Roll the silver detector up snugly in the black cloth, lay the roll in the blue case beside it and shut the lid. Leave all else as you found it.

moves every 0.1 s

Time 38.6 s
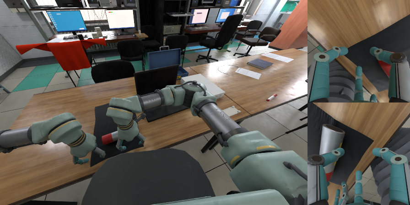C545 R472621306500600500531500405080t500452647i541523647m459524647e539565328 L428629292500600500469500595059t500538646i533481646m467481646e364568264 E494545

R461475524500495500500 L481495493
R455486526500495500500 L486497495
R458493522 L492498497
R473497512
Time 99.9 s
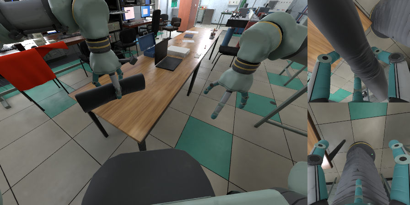C545 R569575323500600500537500407142t500418646i571541647m429541647e627533289 L461563329500600500561500421054t500538648i526481647m473480647e400512295 E494545

B499507491
B499506493
B499505494
B500504495
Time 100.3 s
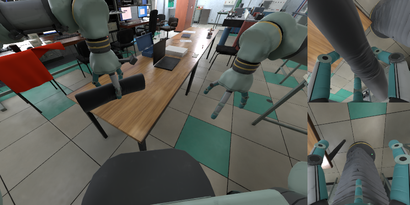C545 R569575324500600500537500407142t500418646i571541647m429541647e627533289 L461563329500600500561500421054t500538648i526481647m473480647e400512295 E494545

hold
hold
B500501499
B500502498
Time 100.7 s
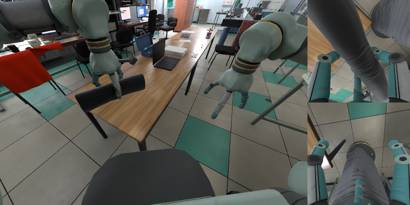C545 R569575324500600500537500407142t500418646i571541647m429541647e627533289 L461563329500600500561500421054t500538648i526481647m473480647e400512295 E494545

B499503496
B499505494
B499507492
B499508490
